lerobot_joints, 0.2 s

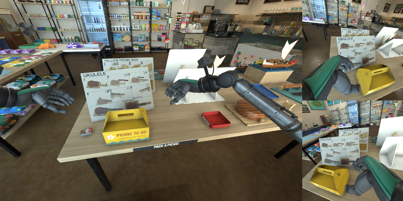R joints 47 57 -30 109 80 -57 48, 525 -155 250, -2 70 -71, 100 3 0, 55, tips 15 12 125, 21 82 126, 4 82 125, -12 82 121, -27 84 110. L joints 36 75 -22 106 101 -50 33, 512 266 253, 3 -70 -71, -100 -4 0, 55, tips 15 -12 125, 21 -82 125, 4 -82 125, -13 -82 122, -27 -85 109. Torso joints 239. Base. Camera 123 -12 532, 80 -11 -59, -13 -99 1
{"right_j1.pos": 46.6, "right_j2.pos": 57.3, "right_j3.pos": -29.8, "right_j4.pos": 109.3, "right_j5.pos": 80.2, "right_j6.pos": -56.8, "right_j7.pos": 47.9, "right_grip.pos": 58, "right_thumb_x.pos": 14.8, "right_thumb_y.pos": 11.7, "right_thumb_z.pos": 124.6, "right_index_x.pos": 21.3, "right_index_y.pos": 82.2, "right_index_z.pos": 125.6, "right_middle_x.pos": 4.3, "right_middle_y.pos": 82.1, "right_middle_z.pos": 125.2, "right_ring_x.pos": -12.4, "right_ring_y.pos": 82.2, "right_ring_z.pos": 121.5, "right_little_x.pos": -27.4, "right_little_y.pos": 84.1, "right_little_z.pos": 109.5, "left_j1.pos": 35.6, "left_j2.pos": 75.1, "left_j3.pos": -21.6, "left_j4.pos": 106.1, "left_j5.pos": 100.7, "left_j6.pos": -49.6, "left_j7.pos": 33.1, "left_grip.pos": 57, "left_thumb_x.pos": 15.1, "left_thumb_y.pos": -11.8, "left_thumb_z.pos": 124.6, "left_index_x.pos": 20.7, "left_index_y.pos": -81.9, "left_index_z.pos": 125.4, "left_middle_x.pos": 4.2, "left_middle_y.pos": -81.6, "left_middle_z.pos": 125.1, "left_ring_x.pos": -12.6, "left_ring_y.pos": -82.3, "left_ring_z.pos": 121.9, "left_little_x.pos": -27.5, "left_little_y.pos": -84.6, "left_little_z.pos": 109.3, "t1.pos": 239.3, "forward.pos": 0.0, "left.pos": 0.0, "turn_left.pos": 0.0}

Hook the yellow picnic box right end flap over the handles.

{"done": true}
